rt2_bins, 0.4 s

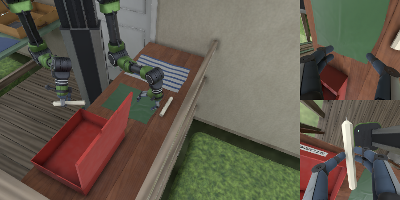R 375 -49 146, -13 -14 -98, -99 3 13, 19, tips 0 -18 145, 12 17 146, -12 17 146. L 361 400 96, -21 -42 -88, 41 78 -47, 80, tips 0 49 146, 12 -48 147, -12 -48 147. Base. Camera 1145 331 973, -68 8 -73, 8 100 4

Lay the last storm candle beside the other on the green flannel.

0 128 128 128 128 128 128 248 128 128 128 128 128 128 128 128 128 124 131 130 128 128 128 93 128 128 128 128 128 128 128 128 128 128 128 128
